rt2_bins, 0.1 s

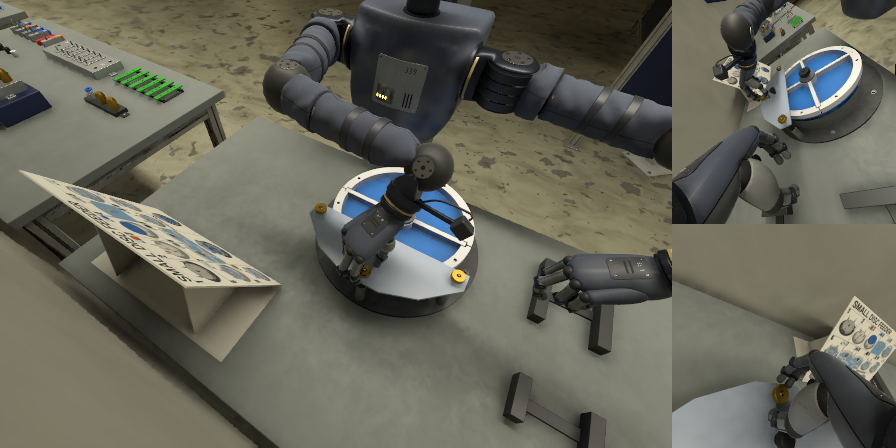R 543 144 132, 0 0 -100, 89 -46 0, 37, tips 15 21 124, 24 73 125, 6 73 125, -10 40 66, -21 39 60. L 439 450 172, 0 0 -100, -26 96 0, 36, tips 15 -21 124, 24 -72 126, 6 -72 126, -10 -40 66, -21 -39 59. Base. Camera 815 230 641, -52 -30 -80, -51 86 1

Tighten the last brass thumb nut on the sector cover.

0 129 128 128 128 128 162 159 128 128 128 128 128 128 128 128 128 128 128 128 128 128 128 128 128 128 128 128 128 158 128 128 128 128 128 128 128 128 128 128 128 128 128 128 128 128 128 128
